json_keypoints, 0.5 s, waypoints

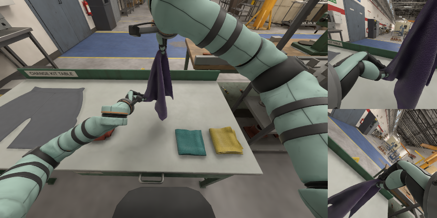R 563 7 593, 32 3 -95, 95 0 32, 0, tips 10 32 105, 18 38 104, 4 41 106. L 521 95 394, 51 -61 -60, -81 -57 -11, 0, tips 12 -34 105, 18 -42 106, 3 -41 105. Base. Head 0 42. Camera 141 1 752, 65 0 -76, 0 -100 0
{"right": {"points": [525.0, 3.2, 706.5, 554.0, 6.8, 589.7, 572.9, 6.7, 596.1], "thumb": [10.3, 31.5, 104.9], "index": [18.2, 37.8, 104.0], "middle": [3.6, 41.5, 105.7]}, "left": {"points": [459.7, 169.0, 465.6, 513.3, 89.6, 392.7, 529.5, 101.1, 394.8], "thumb": [12.4, -33.6, 104.7], "index": [18.0, -42.3, 105.6], "middle": [3.0, -41.0, 105.0]}, "base": [0.0, 0.0, 0.000], "head": [0.001, 0.731]}

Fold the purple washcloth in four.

{"right": {"points": [531.7, -24.2, 695.4, 554.4, -9.2, 578.1, 573.7, -9.6, 583.5], "thumb": [18.8, 72.0, 79.8], "index": [13.3, 13.9, 88.1], "middle": [4.4, 26.4, 96.4]}, "left": {"points": [481.2, 201.2, 492.6, 519.3, 124.6, 407.9, 537.0, 133.7, 410.0], "thumb": [19.1, -72.1, 80.3], "index": [14.3, -15.5, 90.1], "middle": [4.2, -28.1, 97.5]}, "base": [0.1, 0.0, 0.000], "head": [-0.002, 0.731]}
